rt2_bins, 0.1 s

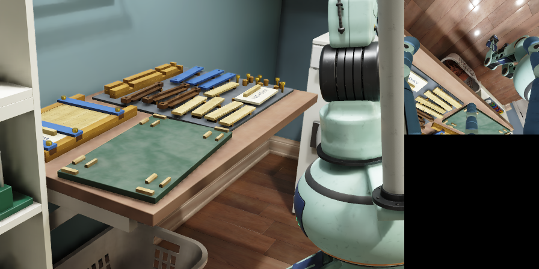R -102 -424 227, 0 0 -100, -1 100 0, 142, tips 0 -81 147, 70 40 147, -70 40 147. Base. Camera 100 1083 550, 14 -92 -38, -99 -16 4

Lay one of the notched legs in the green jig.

0 136 125 114 127 127 140 34 128 128 128 127 128 128 129 128 128 128 128 128
